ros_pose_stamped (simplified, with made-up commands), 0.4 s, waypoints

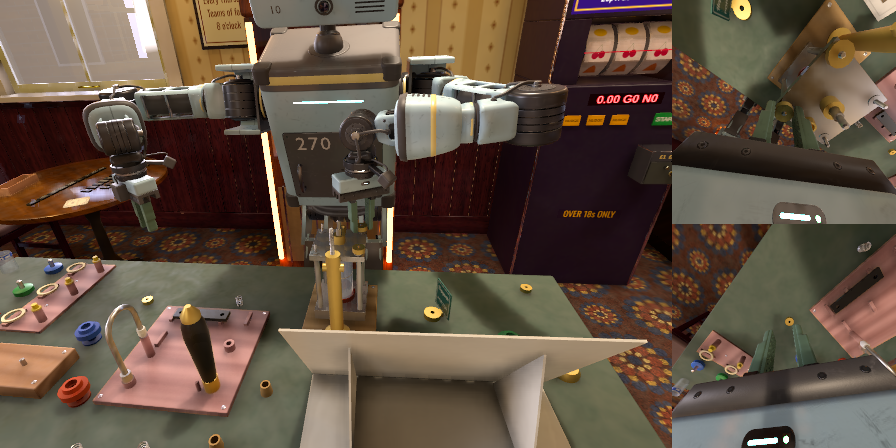R 347 -419 962, 0 0 -100, 53 85 0, 26. L 343 90 967, 0 0 -100, 45 -89 0, 25. Base. Camera 1042 137 1346, -87 -13 -47, -12 99 -5
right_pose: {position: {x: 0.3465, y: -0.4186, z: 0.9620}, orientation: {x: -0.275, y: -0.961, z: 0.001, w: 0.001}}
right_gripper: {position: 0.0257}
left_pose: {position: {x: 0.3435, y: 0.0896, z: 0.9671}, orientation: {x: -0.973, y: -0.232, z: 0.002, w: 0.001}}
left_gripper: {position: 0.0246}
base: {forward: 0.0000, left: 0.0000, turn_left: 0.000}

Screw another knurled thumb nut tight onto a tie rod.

right_pose: {position: {x: 0.3464, y: -0.4186, z: 0.9620}, orientation: {x: -0.275, y: -0.961, z: 0.001, w: 0.001}}
left_pose: {position: {x: 0.3435, y: 0.0896, z: 0.9683}, orientation: {x: -0.980, y: 0.197, z: 0.001, w: 0.002}}
left_gripper: {position: 0.0001}
